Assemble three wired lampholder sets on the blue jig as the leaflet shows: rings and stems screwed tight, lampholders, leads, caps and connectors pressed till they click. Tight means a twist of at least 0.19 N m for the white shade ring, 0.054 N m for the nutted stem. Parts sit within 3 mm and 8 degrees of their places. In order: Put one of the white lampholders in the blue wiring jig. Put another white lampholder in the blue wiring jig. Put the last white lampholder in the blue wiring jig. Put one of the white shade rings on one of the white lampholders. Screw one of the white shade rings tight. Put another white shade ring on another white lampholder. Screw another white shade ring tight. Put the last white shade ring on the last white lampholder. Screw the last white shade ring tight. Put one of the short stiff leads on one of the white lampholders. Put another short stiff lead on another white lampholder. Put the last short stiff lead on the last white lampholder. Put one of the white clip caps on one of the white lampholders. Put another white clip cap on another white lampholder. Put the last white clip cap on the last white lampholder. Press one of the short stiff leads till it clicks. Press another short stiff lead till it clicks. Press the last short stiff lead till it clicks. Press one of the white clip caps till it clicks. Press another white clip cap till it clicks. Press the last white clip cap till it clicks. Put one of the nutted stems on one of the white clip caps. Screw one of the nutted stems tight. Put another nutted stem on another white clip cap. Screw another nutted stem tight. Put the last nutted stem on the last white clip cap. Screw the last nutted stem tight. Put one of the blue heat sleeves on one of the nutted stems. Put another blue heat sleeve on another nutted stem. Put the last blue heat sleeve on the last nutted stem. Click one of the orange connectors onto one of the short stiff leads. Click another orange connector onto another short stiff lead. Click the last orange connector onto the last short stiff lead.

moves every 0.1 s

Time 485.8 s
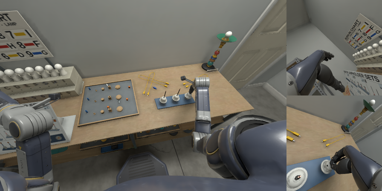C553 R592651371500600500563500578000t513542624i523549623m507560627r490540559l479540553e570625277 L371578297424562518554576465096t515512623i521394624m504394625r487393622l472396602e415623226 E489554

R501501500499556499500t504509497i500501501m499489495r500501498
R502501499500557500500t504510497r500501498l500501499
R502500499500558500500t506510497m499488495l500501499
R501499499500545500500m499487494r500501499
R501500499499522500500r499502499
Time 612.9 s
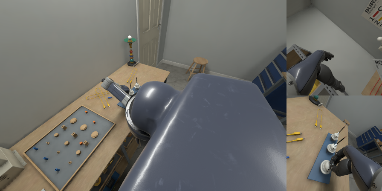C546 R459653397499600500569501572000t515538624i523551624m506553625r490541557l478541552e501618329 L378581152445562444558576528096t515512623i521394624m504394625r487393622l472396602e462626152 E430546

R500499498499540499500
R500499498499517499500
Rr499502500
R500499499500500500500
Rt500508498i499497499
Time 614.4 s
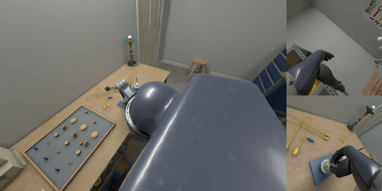C546 R459653397501600499471501596011t515534624i524558625m507561625r490541558l478541553e519624318 L378580152445562444558576528096t515512623i521394624m504394625r487393622l472396602e462626152 E430546

R502499500500447500500i500502501r500499505l501500503
R502499500500447500500t500499501r500500503l501500503
R502499501500446501500r500500502l500500503
R502499501499445501500r500500502
R502499501499444501500l500500502
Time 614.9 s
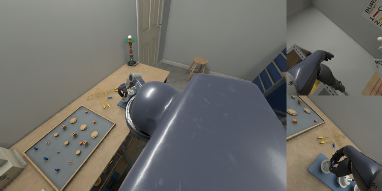C546 R459653397502600501404501526013t515533625i524560626m507561626r490540563l478540557e526615330 L378580152445562444558577528096t515512623i521394624m504394625r487393622l472396602e462626152 E430546

R501499501499444501500r500500502
R500498500499448501500r500500502
R499496500500467501500l500499501
R500497499
hold
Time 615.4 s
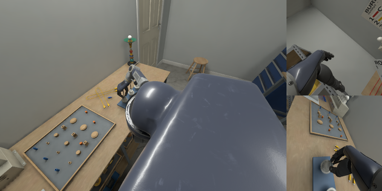C546 R460652397500600500410500457013t515533625i524560626m507561626r490540566l478540559e517601344 L378580152445562444558577528096t515512623i521394624m504394625r487393622l472396602e462626151 E430546

R502499499500500500500l501499501
hold
Rl501500500
R500499499t500506500i500495500m500495500
R500498499500501500500t500507500
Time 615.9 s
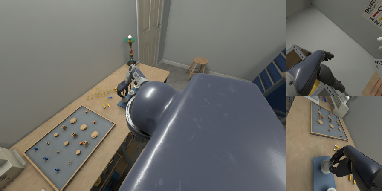C546 R460652397500600500410500457011t515533625i524559626m507561626r490540566l479539560e517601345 L378580152445562444558577528096t515512623i521394624m504394625r487393622l472396602e462626151 E430546

Rt500507500i500494500m500494500e503498500
R501499498500502500500t500502500i500494500m500494500
R500499498500504500500t500501499i500495500m500494500
R500499498500508500500t500508498i499498499m499498499
R501499499500515500500t501514496i499498498m499498498r500500498l500500498
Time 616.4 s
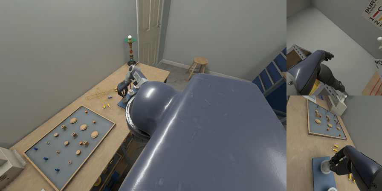C546 R459652397500600500407500463002t514536625i524552626m507554626r490540566l479539559e519602344 L378580152445562444558577528096t515512623i521394624m504394625r487393622l472396602e462626152 E430546

R501500499500531500500r500500497
R501500498500547500500t502513496i499497499m500497498l501500497
R500499498500554500500t502512496i498495498m500496498r500500497e517533460
R499499498500555500500t502513496i498494498m500494497r500500497l501501498
R499499498501554500500m500494497r500500497l500500498
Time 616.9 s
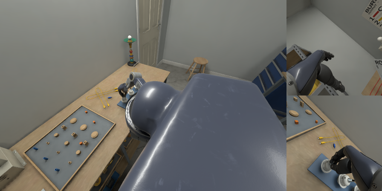C546 R459653397501600499410501543000t513541625i524554626m506555625r490540562l479539556e527617327 L378580152445562444558577528096t515512623i521394624m504394625r487393622l472396602e462626152 E430546

R499499499501553500500r500500497l500500498
R499499499500552500500l500500498
R499499499500553500500r500501497l500501498e479508493
R500499500500555499500
R500499500500556499500
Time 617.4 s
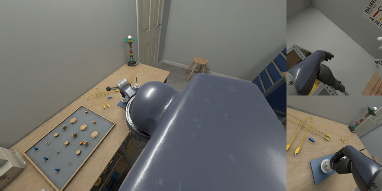C546 R459653396499600499488501599000t513541625i524554626m506555625r490541558l479540553e517624319 L378581152445562444558577528096t515512623i521394624m504394625r487393622l472396602e462626152 E430546

R500499500501557499500r499501498l500501498e466489523
R501499501501558499500
R501499501500558499500
R501499500499557499500r500502499
R501499499500542499500
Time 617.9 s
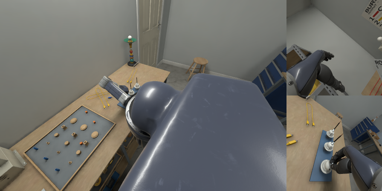C546 R459653397499600500582501558000t513541625i524554626m506555625r490542556l478541551e496615331 L378581152445562444558577528096t515512623i521394624m504394625r487393622l472396602e463626152 E430546

R501499499500519499500
hold
hold
hold
hold
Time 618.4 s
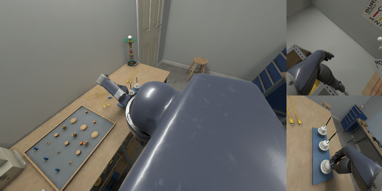C546 R459653397500600500590500543000t513541625i524554626m506555625r490543556l478541551e492613333 L378581152445562444558577528096t515512623i521394624m504394625r487393622l472396602e463626152 E430546

R501499499500498500500t503510496i499496498m499496498r500500501l500500501
R501499499500492500500t503502498i499501499m500500499r500497503l501498502e509503500
R502499499500472500500t502494500i500505500m500504500r500497506l501498504
R502499499500452500500t502492500i500506500m500505500l501498507
R502498499500443501500t501492500i500506500m500506500r500500504
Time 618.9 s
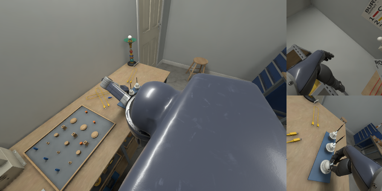C546 R459653397500600499558501582009t515535624i524559625m506559625r490540561l479539557e502618329 L378580152445562444558576528096t515512623i521394624m504394625r487393622l472396602e463626152 E430546

R501499498500441501500t500495500m500503500r500500502l500500504e542518474
R500500498500442500500t500498500i500501500m500501500r500500502
R500500499501443500500r500500502l500500501
R500499500501445501500t500501500r500500502e528501491
R501499500500446501500r500500502
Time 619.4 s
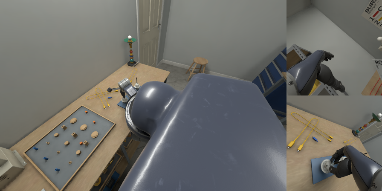C546 R459653397501600500457501590014t515532624i524561625m506561625r490540565l479539559e520624318 L378581152445562444558576528096t515512623i521394624m504394625r487393622l472396602e462626152 E430546

R502499500500446501500
R501499500500446501500r500500501
R501499501499446501500
R501499501499445501500
R500498500499444501500
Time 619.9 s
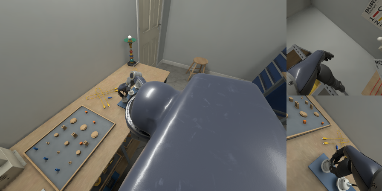C546 R460653397502600500400502510013t515533624i524561625m506561625r490540566l479539559e527613331 L378580152445562444558577528096t515512623i521394624m504394625r487393622l472396602e462626152 E430546

R500498500499444501500
R500497500500453502500
R499496500500474502500
hold
hold
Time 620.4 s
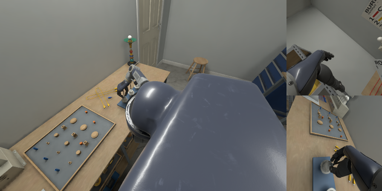C546 R459652397500600500410500457013t515533624i524561625m506561625r490540566l479539559e517600345 L378580152445562444558577528096t515512623i521394624m504394625r487393622l472396602e463626152 E430546

hold
R501500499t500504500i500495500m500495500
R501500499500501500500
R501500498500503500500t500504500i500495500m500495500
R501499498500505500500t500499500i500495500m500495500
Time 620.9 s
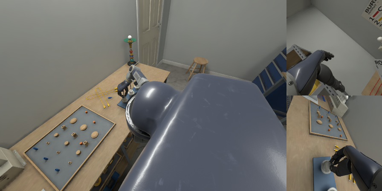C546 R460653397500600500409500460005t515536625i524556625m506556625r490540566l479539559e518601344 L378580152445562444558577528096t515512623i521394624m504394625r487393622l472396602e462626152 E430546

R501498499500508500500t500499500i500495500m500495500e508504496
R501499499500514500500t500501500i500497500m500499500
R501500498500531499500t501506498i499499499m500498498r500500499
R501500498500548499500t501508498i499499499m500498498r500500497l501500497
R501499498501554500500t501508498i499499499m500496498
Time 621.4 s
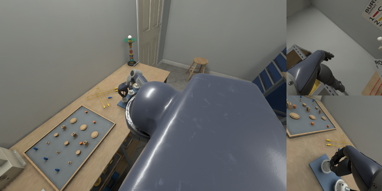C546 R460653397501600500401501514001t515538624i523552625m506556625r490540564l479539558e526610335 L378580152445562444558577528096t515512623i521394624m504394625r487393622l472396602e462626152 E430546

R501499498501554501500t501508498i499498499m500495498r500500497e509529463
R500499498500554500500t501508498i499497499m499493497r500500497l501500497
R500499498500553500500t501508497i499497498m499492496
R500499499501553500500i499496499m499491496r500500497
R500499499500553499500r500500497l500500498
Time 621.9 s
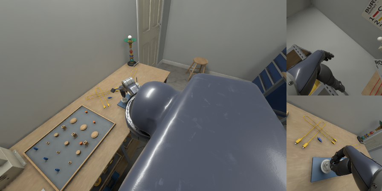C546 R459653396500600499459501591000t515540623i523552625m506556626r490540560l480539554e524623319 L378580152445562444558576528096t515512623i521394624m504394625r487393622l472396602e462626152 E430546

R500499499500555499500t500507498i499496499e474502504
R500500499500557499500r500501498l500501498
R501500499501557499500
R501499499500557499500e462484527
R501499500500557499500t500509497r499501499l500501499
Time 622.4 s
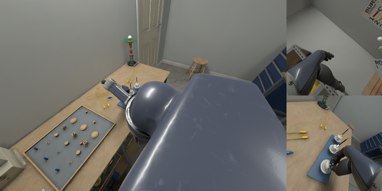C546 R459653397499600499559501581000t515539624i523551625m506555625r491541558l479540552e507620326 L378581152445562444558577528096t515512623i521394624m504394625r487393622l472396602e463626152 E430546

R501499500500557499500
R500499498500542499500
R500499498500519499500r500501499l500501499
Rt499507498i500497499m500494497
Rt499505498i500498499r500502499
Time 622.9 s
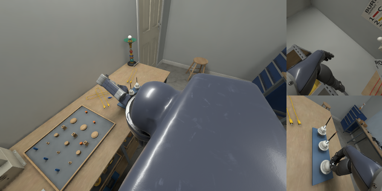C546 R459653397500600500590500543000t515539624i523551625m506555625r490542556l478542551e492612333 L378580152445562444558577528096t515512623i521394624m504394625r487393622l472396602e463626152 E430546

Rt499506498
R501499499500498501500t500503499i499499500m500497499r500501500
R501499499500496501500t500501500i499500500m499500500r500499500
R501499499500481500500t500499500i500502500m500502500
R501500499500459500500t500497500i500503500m500503500r500499500e535518486
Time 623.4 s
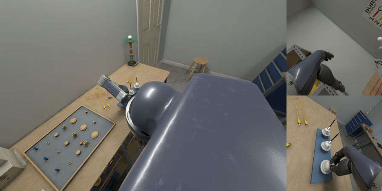C546 R459653397500600499579500561002t515537624i523553625m506556626r490542556l478542551e496614332 L378581152445562444558576528096t515512623i521394624m504394625r487393622l472396602e463626152 E430546

R502499498500445500500t500496500i500504500m500504500
R502499498500441500500i500504500
R501499499500441501500i500503500e539516474
R500499499500443501500
R500499499501444501500e530503487
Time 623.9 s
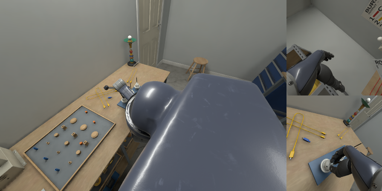C546 R459653396501600498484502599010t515534624i523558625m505560626r490542556l478542551e517624320 L378580152445562444558576528096t515512623i521394624m504394625r487393622l472396602e462626152 E430546

R501498500501445501500i500499500
R502498501501446501500i500502500m500501500r500499504l500500503
R502498501501446501500i500503500l500499503
R501499501500446501500t500499500m501501499r500499507l501498506
R501499501500445501500l500499503
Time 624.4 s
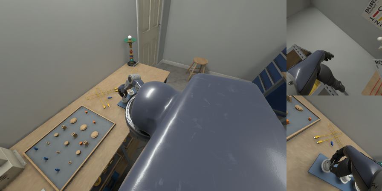C546 R460653396502600500408502539012t515533624i523560625m506561625r490540562l479540555e527617326 L378580152445562444558577528096t515512623i521394624m504394625r487393622l472396602e462626152 E430546

R501498501500444502500m501500500r500500504l501498503
R501498501499444502500l500499503
R500497501499446501500r500500502
R499496500500465501500r500500502
R499497499501487501500l500500501
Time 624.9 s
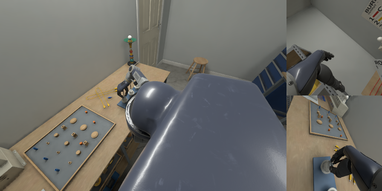C546 R460653397500600500410500457013t515533624i523560625m507561625r490540566l478539559e518600344 L378581152445562444558577528096t515512623i521394624m504394625r487393622l472396602e463626151 E430546

hold
R502498499
Rt500503500i501498500m500496500
R500499500500501500500t500504500i501496500m500494500
Rt500504500
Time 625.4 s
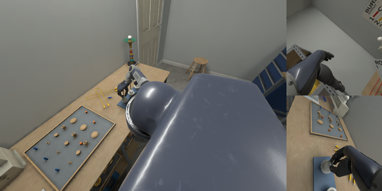C546 R460652397500600500410500457006t515536624i524558625m507556626r490540566l478539559e518600345 L378580152445562444558577528096t515512623i521394624m504394625r487393622l472396602e462626152 E430546

R501499499500502500500t500504500i500496500m500494499
R501499499500504500500t500504500i500496500m500495499e506500499
R501499499500508500500t500499500i500496500m500496500
R501499499500513500500t500501500i499499500m500499500
R501500498500529500500t500506498i499498499m499499499r500500499
